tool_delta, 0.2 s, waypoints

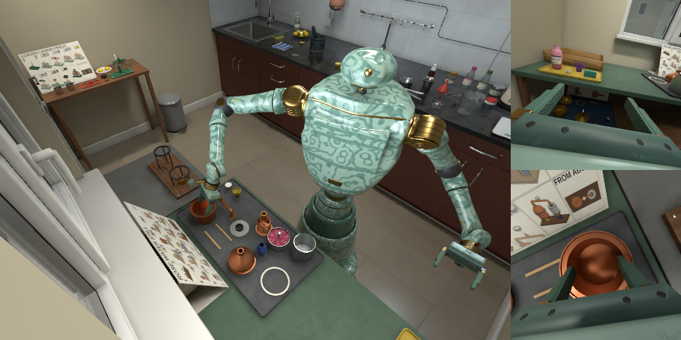R -255 978 792, -36 91 -20, -49 0 87, 76. L 692 973 460, -72 7 -69, -69 5 73, 110. Base. Camera 1058, -2 69 72, 100 2 0

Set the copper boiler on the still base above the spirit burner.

R509500482500500500503 L500500500 B500500500
